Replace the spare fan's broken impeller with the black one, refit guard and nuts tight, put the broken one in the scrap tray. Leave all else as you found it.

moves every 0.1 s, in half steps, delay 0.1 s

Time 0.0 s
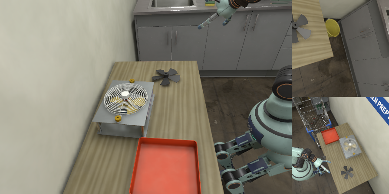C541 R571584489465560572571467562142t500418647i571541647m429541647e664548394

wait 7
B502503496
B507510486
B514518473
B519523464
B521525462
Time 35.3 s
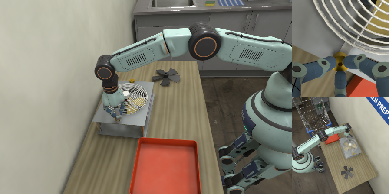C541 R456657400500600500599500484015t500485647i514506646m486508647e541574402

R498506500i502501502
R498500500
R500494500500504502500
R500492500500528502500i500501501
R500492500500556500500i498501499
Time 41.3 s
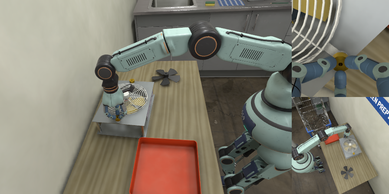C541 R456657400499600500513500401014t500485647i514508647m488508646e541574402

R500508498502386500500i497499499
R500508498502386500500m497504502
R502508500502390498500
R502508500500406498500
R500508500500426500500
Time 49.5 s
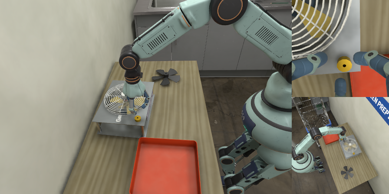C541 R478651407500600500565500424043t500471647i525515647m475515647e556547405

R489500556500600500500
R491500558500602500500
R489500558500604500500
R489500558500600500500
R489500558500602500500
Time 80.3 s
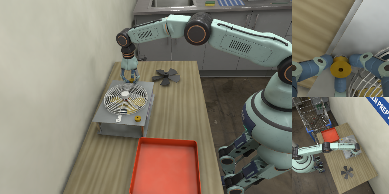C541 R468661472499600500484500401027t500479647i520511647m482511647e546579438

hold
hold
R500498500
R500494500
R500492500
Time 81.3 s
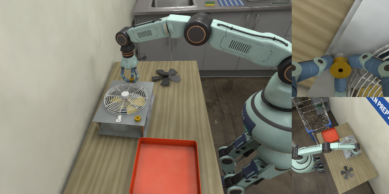C541 R468659472500600500484500401025t500480646i518511646m483510645e546579438

R502490500
R504480498
R512480497500504500500
R524486493500510500500t500506497i492495496m506496497
R545492488500518500500t500507497i490494496m507495497
R561496485500524500500t500508497i490494495m509495496
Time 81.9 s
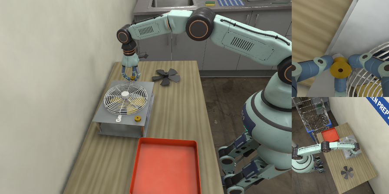C541 R470656471500600500481500402024t500480646i518511646m483510645e548572437

R571498482500526500500
R571500482500526500500
R557506485500520498500
R541516490498514498500
R522524495498508498500t500506498i492495497m507496497
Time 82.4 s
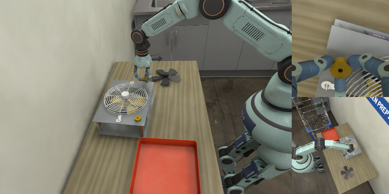C541 R487656467499600501460500408024t500480646i518510646m483510645e558552434

R508526498500504500500t500505498i494496497m505497498
R502526500
R500522500
hold
R500504500
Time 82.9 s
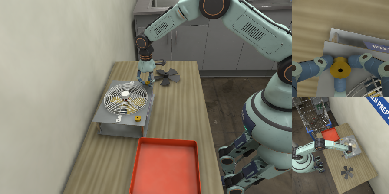C541 R490662466500600500456500410024t500480646i518511646m483510645e557552434

Rt500506498i492495497m507496497
Rt500507497i491494496
Rt500505498i493495497m506496497
Rt500502499i498498499m502499499
Rt500499500i501501500m499501500
Rt500497500i503502500m497502500
Rt500495500i504503500m495502500
Rt500483500i514508500m486508500
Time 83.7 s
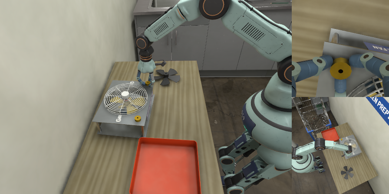C541 R490663466500600500456500410028t500479646i520512646m481511645e557553434

Rt500480501i516509501m488507501
Rt500482500i516509500
Rt500494500i512506500
Rt500503500m498502501
Ri504502501m497502501
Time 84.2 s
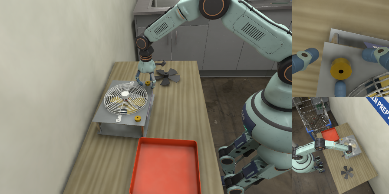C541 R490663466500600500456500410064t500458646i538522646m470517646e557553434

Ri501501501
Ri499500501
Ri498499501m497502501
Ri497498501
Ri496498501
Ri495497501
Ri494497500
Ri494497500
Ri494497499
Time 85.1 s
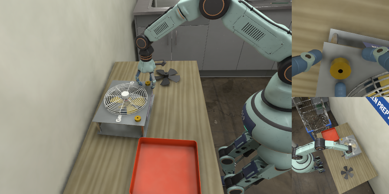C541 R490662466500600500456500410062t500463646i536521647m467519647e557553434

Ri495497500m500500501
Ri496498500m500500501
Ri497499500m500499500
hold
R500502500i499500500
R500490500
R500476500i500501500
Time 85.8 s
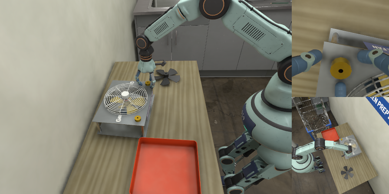C541 R490662466500600500456500410057t500463646i530518647m467519647e558552434

R496454496500502500500i501500500m501500500
R492438492500506500500
R481442479500512500500i501500500
R468460464500520498500
R451478447500530498500
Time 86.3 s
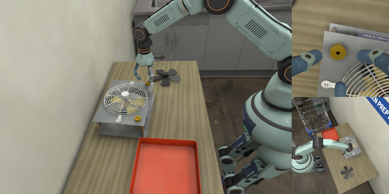C541 R488650464499600500452500412057t500463646i531518647m468519647e560548432

R437492433500540500500
R430498424500544500500
R430500422500546500500
R435502431500542502500
R447502443498534502500
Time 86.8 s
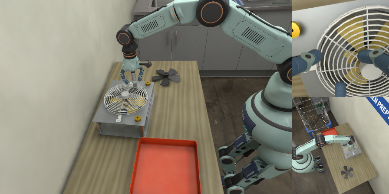C541 R470647444500600501421501439058t500463646i531518647m468519647e549559422

R462500460498524502500
R477500475500514500500
R491500490500506500500
hold
hold
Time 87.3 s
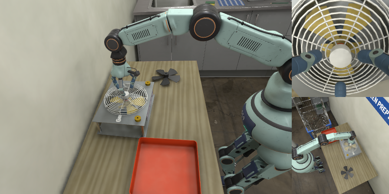C541 R462647436500600500412500452058t500463646i531518647m468519647e546565419

R500500500
R500502500
R500510500
R498518500
R498528500
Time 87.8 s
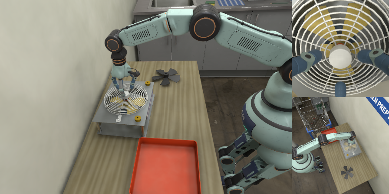C541 R462649436500600500412500452058t500463646i531518647m468519647e546565419

R500532500
R500528502
R500522502
R500514500
hold
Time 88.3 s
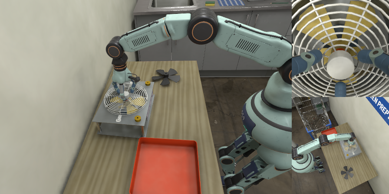C541 R462656436500600500412500452058t500463646i531518647m468519647e544569420

hold
hold
Rt500511501i490494500m511494500
hold
Rt500512500i489494500m511493500
Rt500503499i496498499m504497499
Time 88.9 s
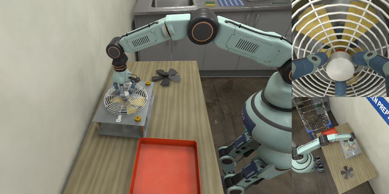C541 R462656436500600500412500452038t500472647i523513647m477514647e544569420

Rt500508497i490494496m510494496
Rt500514494i483490491m517490491
Rt500517493i479488489m521488489
hold
R500492500
R500482500
R500472500
R502462500500502500500
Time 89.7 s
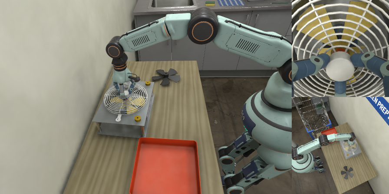C541 R462654436500600500412500452033t500475646i521512646m479512646e545568420

R512464499
R528472497
R550484497
R574492496
R594498495
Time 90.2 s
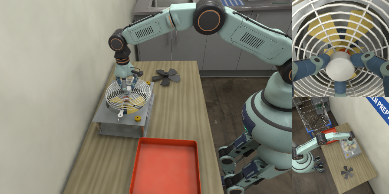C541 R470647436500600500412500453033t500475646i521512646m479512646e553552419

R602498493
R606498493
R606500493
R607500491
R607500491
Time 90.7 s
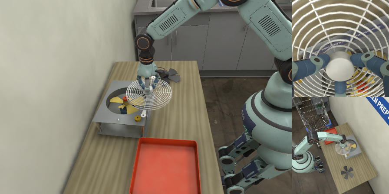C541 R495647434499600500412499453033t500475646i521512646m479512646e567536417

R604500493
R602502493
R592510493
R574524494
R550542497
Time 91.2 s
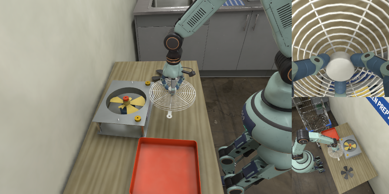C541 R525649431499600500412499452033t500475646i521512646m479512646e584522415

R528562499
R514576501m520490489
R504582500
R500578500
R500572500
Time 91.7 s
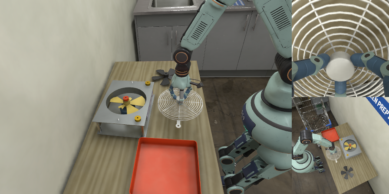C541 R530665431500600500412500453033t500475646i521512646m479512646e575529417

R500558500
R500540500
R500526500
R500522500
R500514500
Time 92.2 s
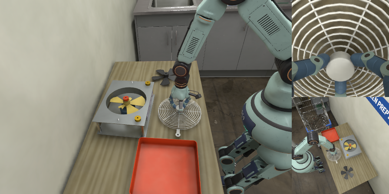C541 R530680431500600500412500452033t500475646i522512646m479512646e565538420

hold
R500502500
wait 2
Rt500508497i489494495m510495496
Rt500499500i499500500m501500500
Rt500498500i502501500m498501500
Rt500496500i503502500m497502500
Rt500491500i508504500m492504500
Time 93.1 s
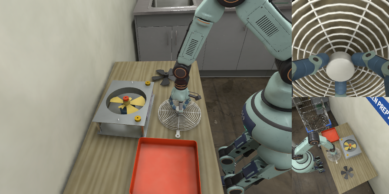C541 R530682431500600500412500452037t500473646i523513646m477514646e564539420

Rt500491500i509505500m491505500
Rt500492500i508505500m491505500
Rt500497500i506504500m493503500
Rt500501500
hold
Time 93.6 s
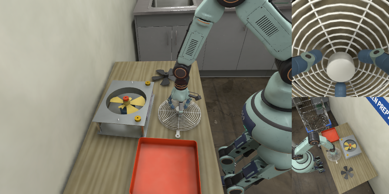C541 R530682431500600500412500452059t500463646i532519646m467519646e564539420

Rt500504499i495497499m505497499
Rt500510497i485492496m515492496
R500494500500504500500t500516495i478487492m522487492
R500484500500510500500i482490494m518490494
R500468500500520500500t500491503i509505504m491506504
R500446500500534500500t500489503i512507504m489508504
